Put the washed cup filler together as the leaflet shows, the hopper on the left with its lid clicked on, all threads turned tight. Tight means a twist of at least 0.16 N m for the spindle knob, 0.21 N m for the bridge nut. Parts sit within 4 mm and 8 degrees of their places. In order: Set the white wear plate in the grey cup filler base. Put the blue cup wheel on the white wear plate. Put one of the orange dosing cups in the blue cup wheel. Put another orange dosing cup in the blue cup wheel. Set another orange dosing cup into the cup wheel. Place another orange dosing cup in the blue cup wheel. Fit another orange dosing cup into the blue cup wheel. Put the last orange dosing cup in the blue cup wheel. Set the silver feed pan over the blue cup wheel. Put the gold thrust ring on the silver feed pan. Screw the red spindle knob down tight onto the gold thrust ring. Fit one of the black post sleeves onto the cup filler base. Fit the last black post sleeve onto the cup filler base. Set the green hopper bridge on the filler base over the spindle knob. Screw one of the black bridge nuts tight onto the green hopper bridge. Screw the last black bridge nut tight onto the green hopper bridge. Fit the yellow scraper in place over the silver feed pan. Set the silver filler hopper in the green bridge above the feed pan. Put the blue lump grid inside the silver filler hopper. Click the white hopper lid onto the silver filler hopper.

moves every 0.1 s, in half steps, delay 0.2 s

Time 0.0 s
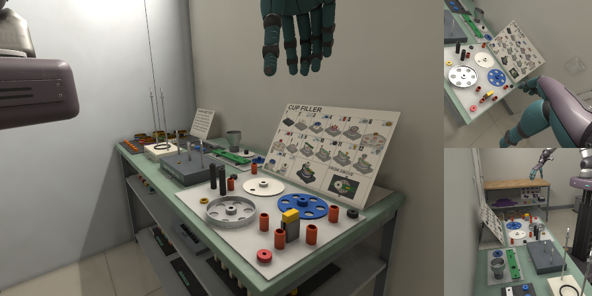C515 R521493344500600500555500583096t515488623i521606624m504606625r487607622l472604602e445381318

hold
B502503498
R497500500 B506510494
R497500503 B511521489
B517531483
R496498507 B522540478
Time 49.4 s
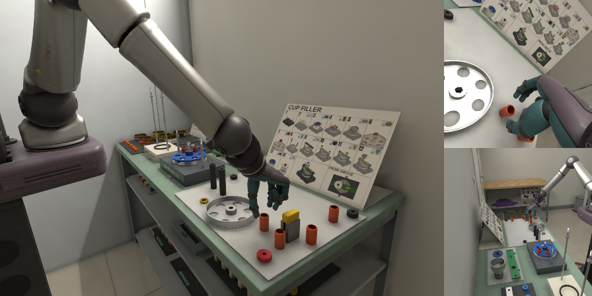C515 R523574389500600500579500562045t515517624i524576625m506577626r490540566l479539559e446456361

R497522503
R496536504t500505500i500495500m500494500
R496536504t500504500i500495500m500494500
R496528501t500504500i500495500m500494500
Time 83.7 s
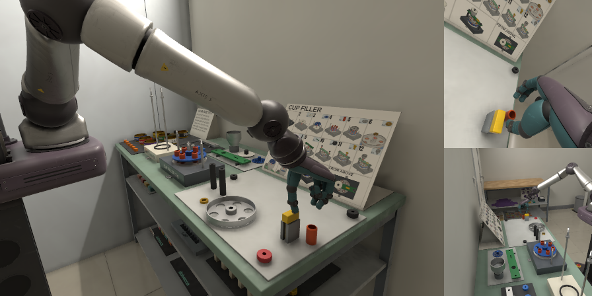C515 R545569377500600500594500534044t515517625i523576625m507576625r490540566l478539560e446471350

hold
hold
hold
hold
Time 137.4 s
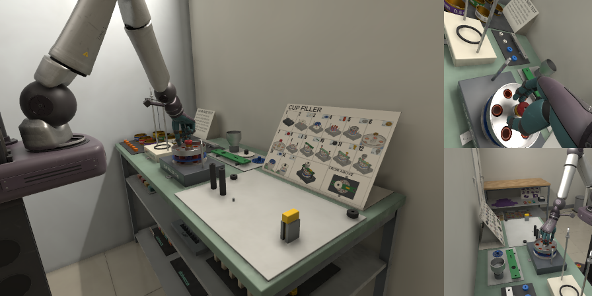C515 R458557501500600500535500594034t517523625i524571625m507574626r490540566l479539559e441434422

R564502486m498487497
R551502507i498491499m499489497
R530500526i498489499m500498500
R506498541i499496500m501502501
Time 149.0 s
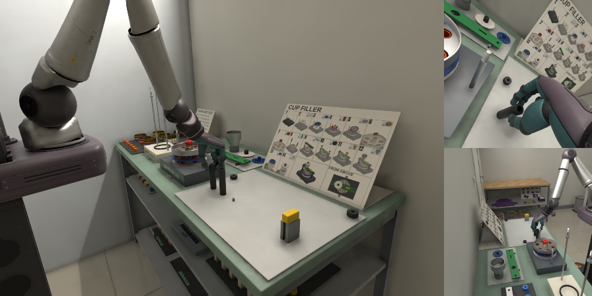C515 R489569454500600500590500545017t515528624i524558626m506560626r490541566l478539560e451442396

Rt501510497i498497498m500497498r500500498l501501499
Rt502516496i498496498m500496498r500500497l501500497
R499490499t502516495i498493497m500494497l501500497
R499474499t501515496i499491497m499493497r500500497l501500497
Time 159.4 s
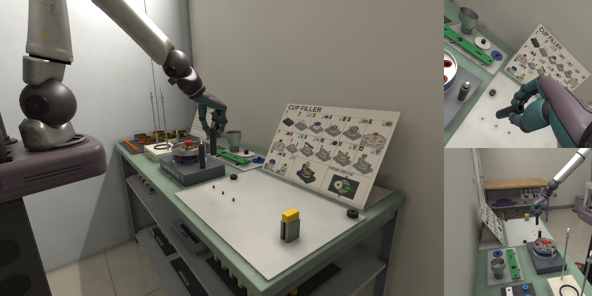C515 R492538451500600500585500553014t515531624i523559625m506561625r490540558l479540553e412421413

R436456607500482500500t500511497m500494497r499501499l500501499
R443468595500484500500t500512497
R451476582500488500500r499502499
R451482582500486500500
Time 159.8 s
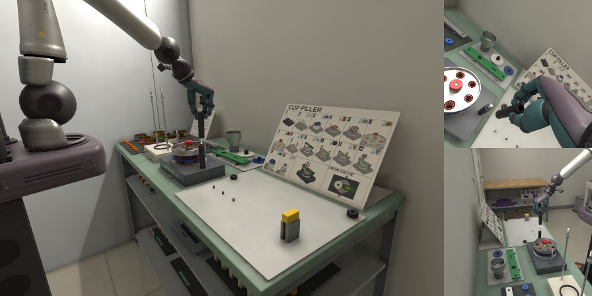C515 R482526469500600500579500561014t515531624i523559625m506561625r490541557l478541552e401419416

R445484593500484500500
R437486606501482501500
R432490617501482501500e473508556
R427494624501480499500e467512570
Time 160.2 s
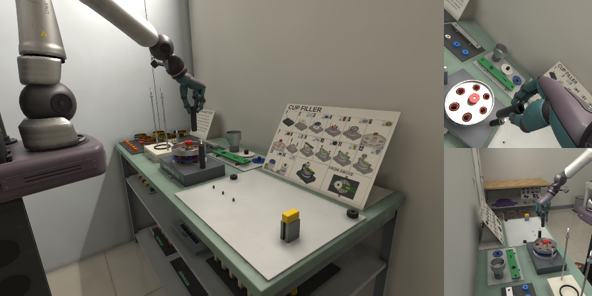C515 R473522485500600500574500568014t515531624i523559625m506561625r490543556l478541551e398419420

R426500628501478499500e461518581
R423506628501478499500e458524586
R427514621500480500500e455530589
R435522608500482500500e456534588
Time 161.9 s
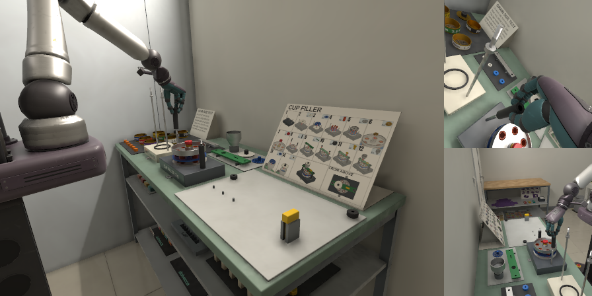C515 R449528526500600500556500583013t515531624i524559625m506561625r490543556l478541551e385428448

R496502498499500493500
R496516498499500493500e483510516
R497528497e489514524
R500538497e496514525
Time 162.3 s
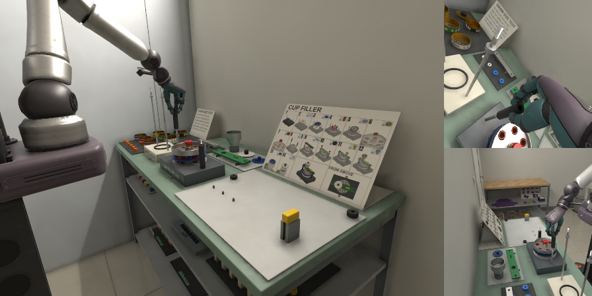C515 R449528526501600500556499583013t515531624i524558625m506561625r490543556l478541551e384428448

R500540497e505514526
R500550497
R499562496
R502574496
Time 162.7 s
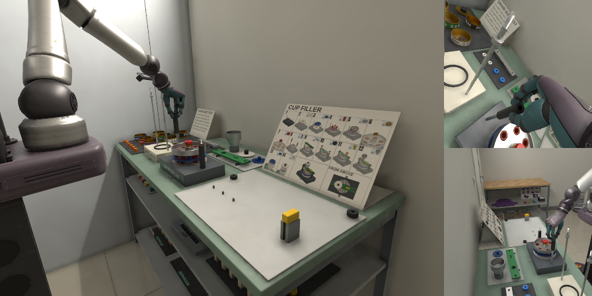C515 R449533526503600500556499583013t515531624i524558625m506561625r490543556l478541551e383430452

R502584496
R502588496
R499584496t500513496m500492497
R499566496t500514496e622514495
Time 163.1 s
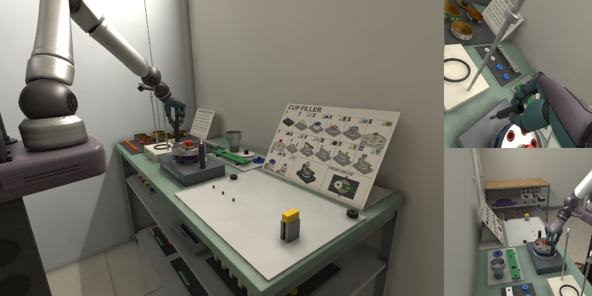C515 R449543526503600500556498583013t515531624i524558625m506561625r490543556l478541551e390432456

R497548497e594514494
R499526499m499492496e555512497
R499512499e530506499
hold
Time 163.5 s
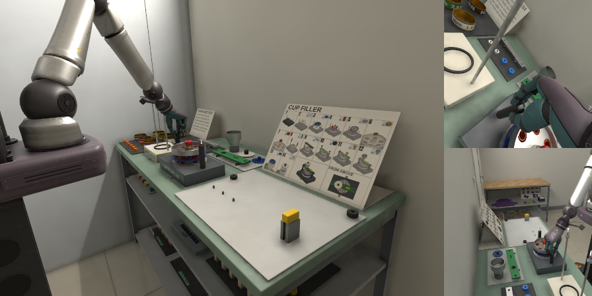C515 R449557526503600499556499583013t515532624i524559625m507561625r490543556l478541551e409434456

hold
Rt500509498i499497499m500494498
hold
Rt500505499i500498500m500497499
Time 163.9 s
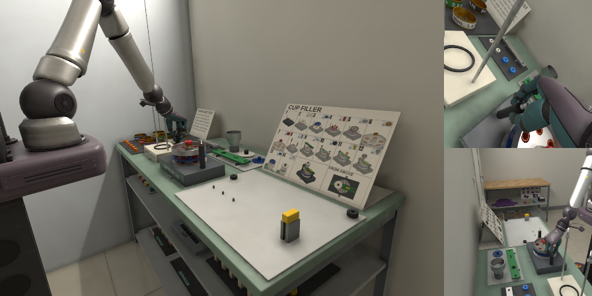C515 R449559526503600500556498583013t515532624i524559625m506561625r490543556l478541551e412435456

R500498497t500501500i501500500m500500499
R500488497t500498500i500502500m500502500
R500472497t500496500i500504500m500504500
R507454499500502500500t500490499i500512499m500510500r500499502l500499501
R520440501500504500500t500479499i499520500m500521500r501497503l501497503e391496518
R549444506503510500500t500481500i499522500m500519500r500498506l501498505e407510530
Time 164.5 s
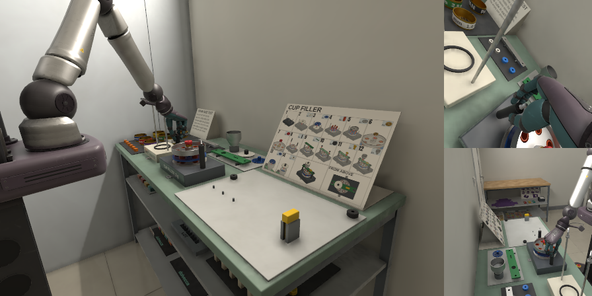C515 R449557526503600499556499583018t515529625i524561626m506564625r490543556l478541551e410434456

R585466508501516501500r500499504e453528544
R614494510501522501500r500500503l500500502e497544561
R628516514501524501500r500500502l500501503e528558570
R631532514500524500500r500500502e543568572
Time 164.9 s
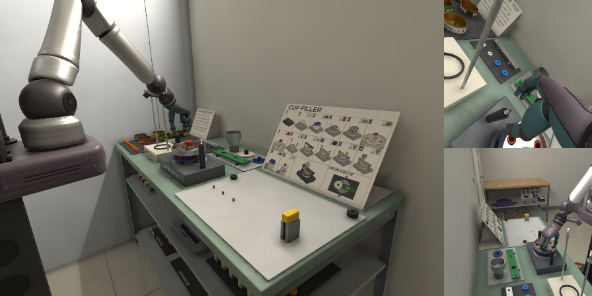C515 R455550527503600500560498580060t515509625i524584626m506584625r490540561l479539555e396435460

R630542512501524501500r500500502e553576571
R628550511501524501500r500500502l500500501e557584570
R624558512501524501500r500500502e560592567
R620566511500524500500e563598561
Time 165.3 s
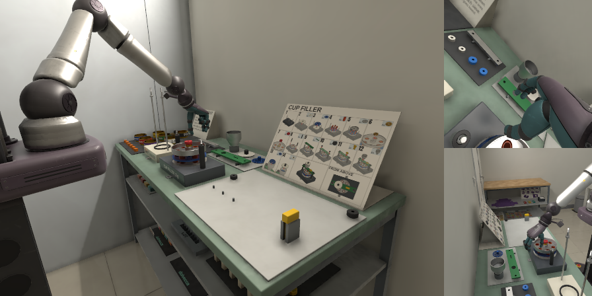C515 R473553529502600500568499573063t515507625i523586625m506585625r490540563l478540558e401445471

R616574512500522500500r500500501l501499501e563606556
R604580509500520500500
R587584508501516501500
R562580505501512501500
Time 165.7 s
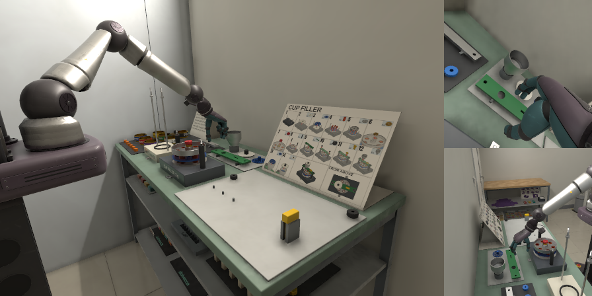C515 R495564532501600499579500562063t515508625i523586625m506585625r490540566l478539559e411460482

R537568501
R516548499501504499500
R504526499
R501512499
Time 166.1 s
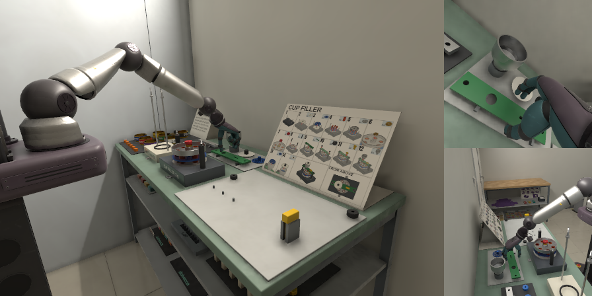C515 R507577533499600499583501556063t515508625i523586625m506585625r490540566l479539560e419475487

hold
hold
R500498497
R500500497
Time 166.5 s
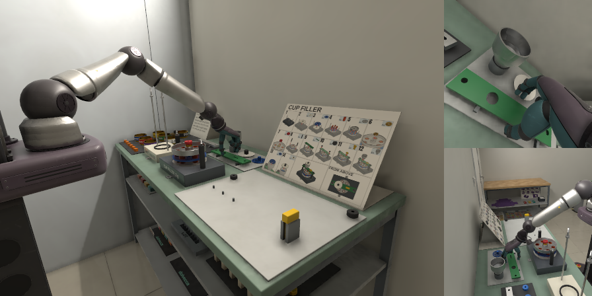C515 R508581534500600500583500555063t515508625i523586625m506585625r490540566l479539560e420477488

R499510499
R499522499
R499524499
R499520499
hold
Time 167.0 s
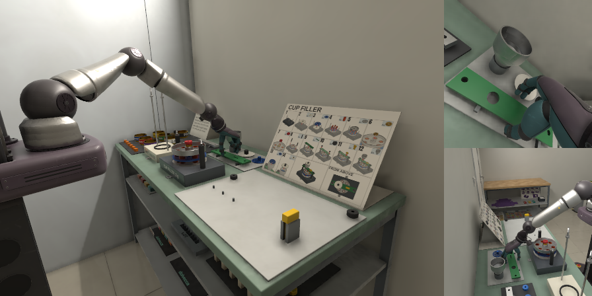C515 R508582534500600499583500555063t515508625i523586625m506585625r490540566l479539560e421478488

hold
hold
hold
Rt500504500i500495500m500495500
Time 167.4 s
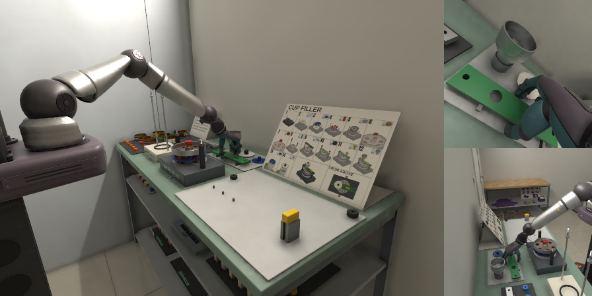C515 R508585534500600500583500555063t515508625i523586625m506585625r490540566l479539560e421480488

hold
Rt500504500i500495500m500495500
Rt500504500i500495500m500495500
Rt500504500i500495500m500495500
Rt500504500i500495500m500495500
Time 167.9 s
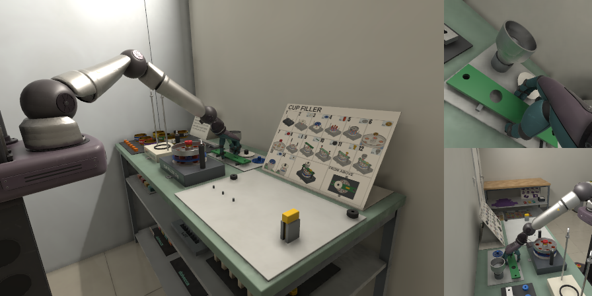C515 R508585534500600500583500555056t515511625i523582625m506581625r490540566l479539560e421480488

Rt500504500i500495500m500495500
Rt500501500i500499500m500499500
Rt501509499i500497499m500497499r500500499l500500499
Rt501518497i499493499m500493498r500500497l500500497
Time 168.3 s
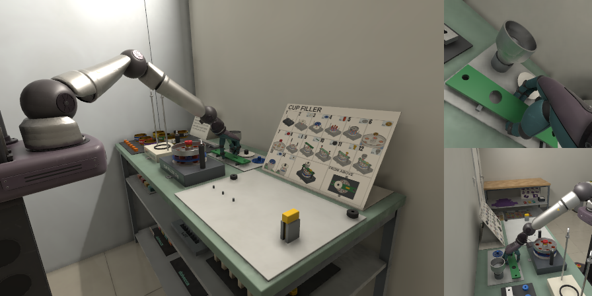C515 R508585534500600500583500555047t515513625i524576626m506576626r490540566l479539560e421480488

Rt502523496i499490498m500490497l501500497
Rt501521496r500500497
R500498497t501522496i499487498m500488497r500500497l501501497
Ri499488498
Rr500500497l500500498
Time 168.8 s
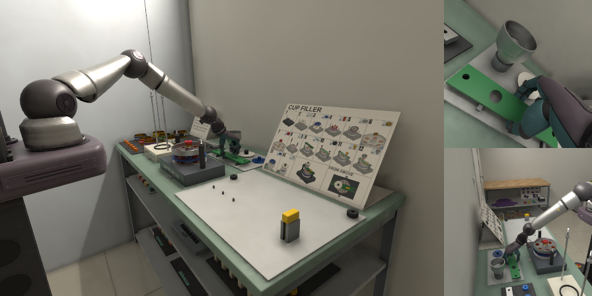C515 R508585534500600500583500555045t515516624i523576625m506576625r490540563l479539557e421480488

Rt501523495r500500497l500500498
hold
hold
R499480496r500501498l500501498
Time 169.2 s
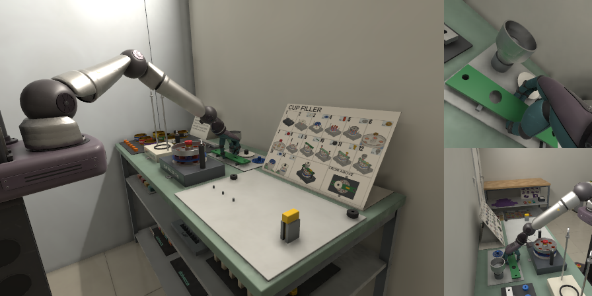C515 R508585534500600500583500555045t515516624i523575625m506575625r490540559l479540553e421480488

R495460494e490472493
R482432484
R465410472501502501500r499501499l500501499
R446398457
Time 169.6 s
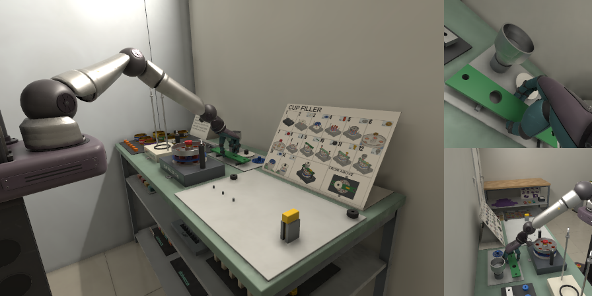C515 R508583533500600499583500555045t515516624i523575625m506575625r491540557l479540552e421478488

R431394447500502500500
R420398438t502523496r500502500
R414402432e422394444
R409410429e423398435
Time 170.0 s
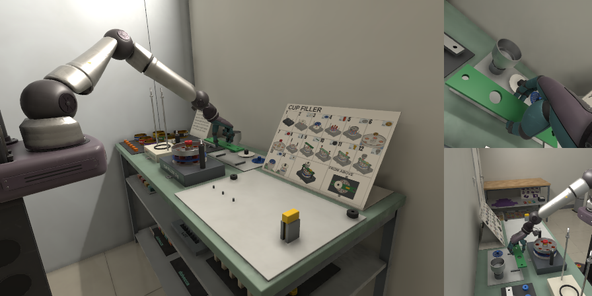C515 R499566527500600500584500554045t515516624i523575625m506575625r490541556l478541551e413464484

R406414427
R400422424
R399430422499502501500
R399444422
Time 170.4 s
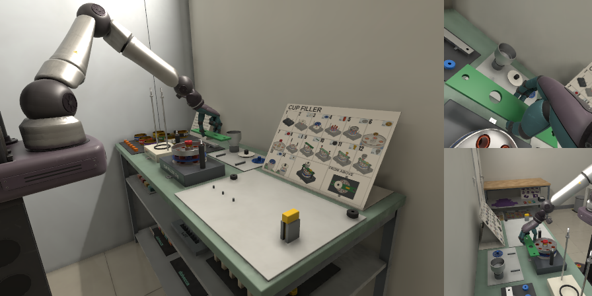C515 R486553518500600500584500554045t515516624i523575625m506575625r490543556l478541551e401447473

R407462428e426448427
R431490444e459464445
R456512462e491478467
R478518480
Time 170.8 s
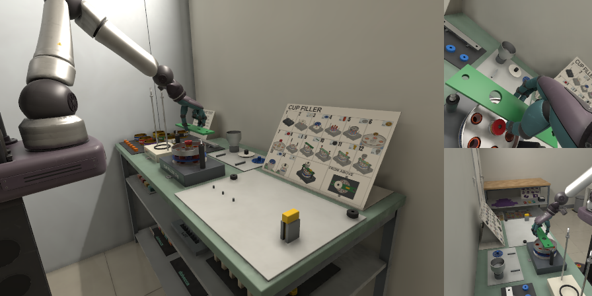C515 R470543506500600500584500554045t515516624i523575625m506575625r490543556l478541551e386436461

hold
hold
hold
hold
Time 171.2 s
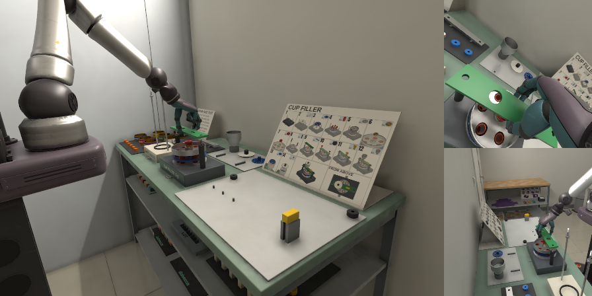C515 R465545502500600499585500553045t515516624i523575625m506575625r490543556l478541551e386433457

R499510499
R499522499497502500500
R499532499
R500534497
R500532497500500500500
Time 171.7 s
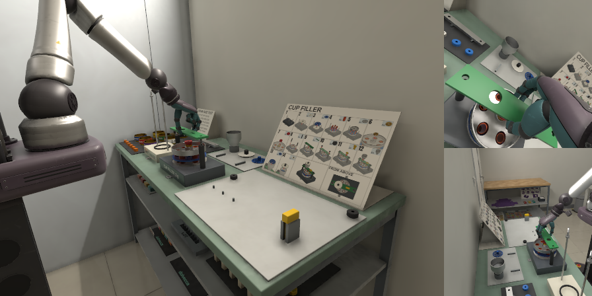C515 R464547502500600499585501553045t515516624i523575625m506575625r490543556l478541551e386433457

R502528496
R500518497
hold
hold
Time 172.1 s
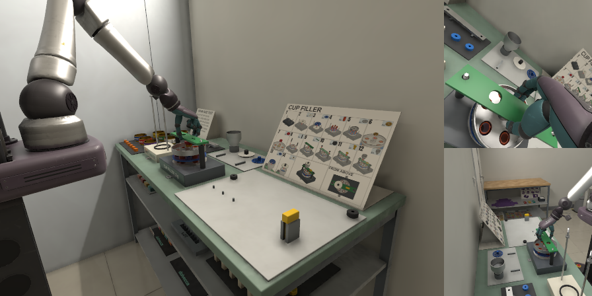C515 R465553502500600498585501553045t515516624i523575625m506575625r490543556l478541551e392434459

hold
hold
Rt502517497i500491499m499491498
R500496497t501506500i500497500m500497500
R500482497t500499500i500501500m500501500
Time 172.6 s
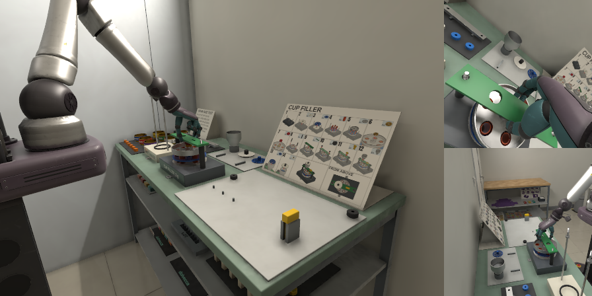C515 R465554502500600498585501553045t515515624i523575625m506575625r490543556l478541551e394433458

R503462494t500497500i499503500m500503500
R523442481501496499500t500496500i500505500m500505500
R546432465503490500500t500495500i500507500m500507500r500499502l500499503
R578440443501484501500t500497500i500505500r500498506
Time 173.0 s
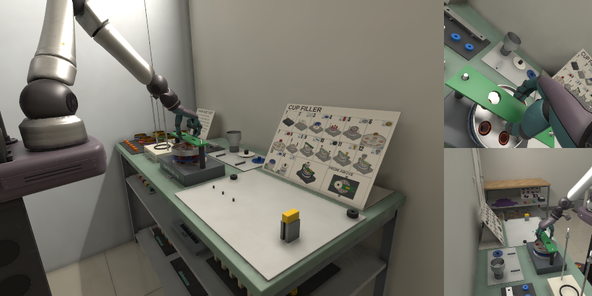C515 R465550502500600498585501553050t515513625i523577625m506577626r490543556l478541551e391434459

R600456428501480501500t500499500r500499505l501498506
R611480420500478500500t500501500l500499503
R616502418501476499500r500500502e616498462
R614526420501476499500r500500502l500500502e619516481
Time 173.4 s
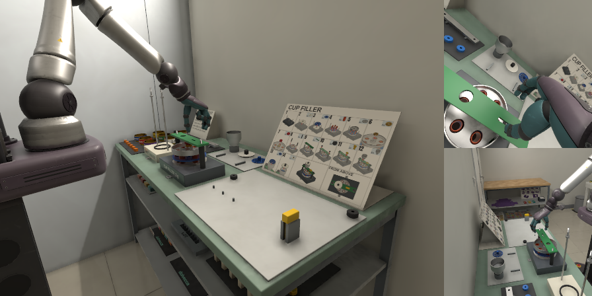C515 R475542495499600499581501559059t515509625i523583626m506584626r490541561l478540554e396429451

R608546423504478499500r500500502e623530491
R598570429504480499500r500500502e627546501
R588590436503482497500l501500502e627560509
R571608447501486499500r500499501
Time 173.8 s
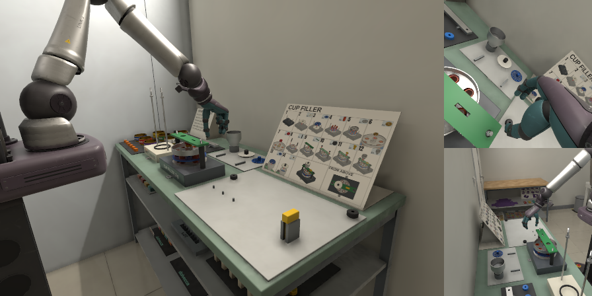C515 R495546481499600499572501570058t515510625i523583626m506584626r490541564l478539558e415430447

R555620459501488499500r500499501
R536624471r500499501
R523618481
R512598486
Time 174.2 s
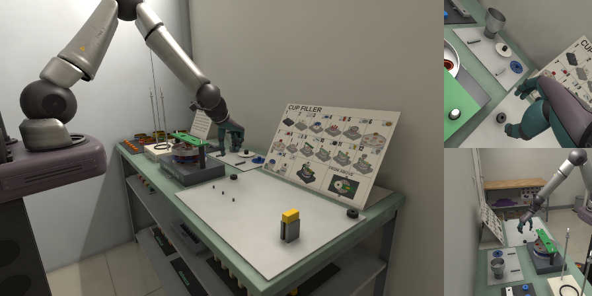C515 R507564473500600500566500575058t515510625i523583626m506584626r490540565l479539559e435441450

R504574493499498499500
R500544497
R499522499
hold
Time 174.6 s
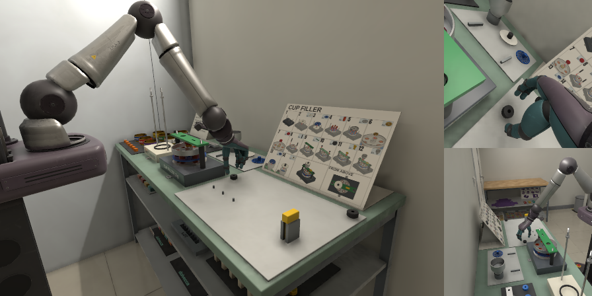C515 R509579472500600500564500576058t515510625i523583626m506584626r490540566l479539559e447453453

hold
hold
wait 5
R497514500t500505500i500495500m500495500
R497528500503502500500
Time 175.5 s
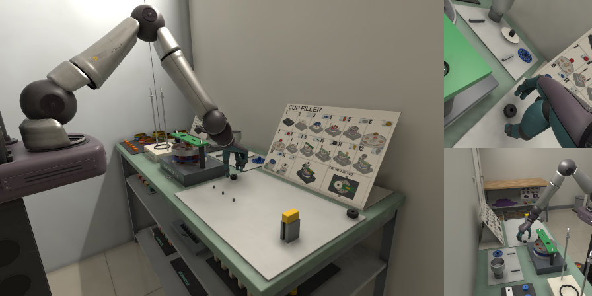C515 R509581472500600500564500577058t515510625i523583626m506584626r490540566l479539559e448455454

R497532500i500495500m500495500
R499526499t500504500i500495500m500494500
R499514499500500500500t500504500i500495500m500494500
Rt500504500i500495500m500494500
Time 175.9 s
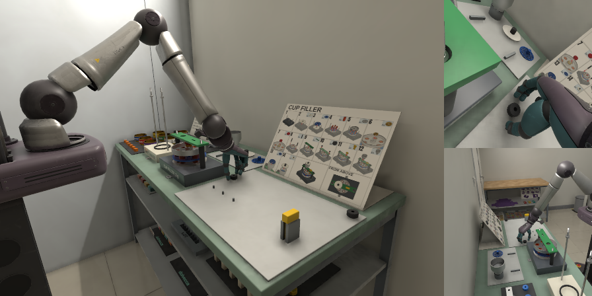C515 R509585472500600500565500576048t515515625i523578626m506579626r490540566l479539559e449457455

Rt500504500i500495500m500494500
Rt500505500i500495500m500494500
Rt500505500i500494500m500494500
Rt500506500i500494500m500494500
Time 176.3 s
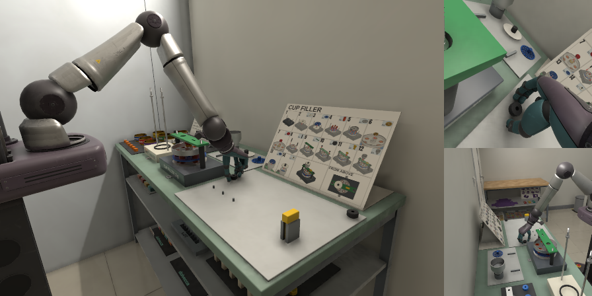C515 R509586472500600500565500576038t515519625i523571626m506571626r490540566l479539559e450459456

Rt500507500i500494500m500494500
R500500500i500494500m500494500
Rt500508499i500494499m500494499
Rt500509499i500494500m500494499
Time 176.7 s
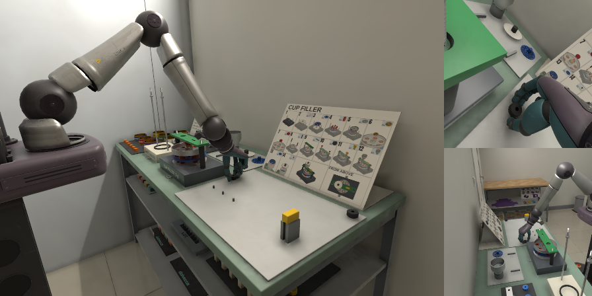C515 R508586472500600500565500576027t515522625i523564626m506564626r490540566l479539559e450459456

Rt500505499i500499500m500499499
Rt501510498i500498499m500497499r500500499
R500492500t501516496i499495498m500495498r500500497l500500497
R499476499t501519495i499493497m500493497
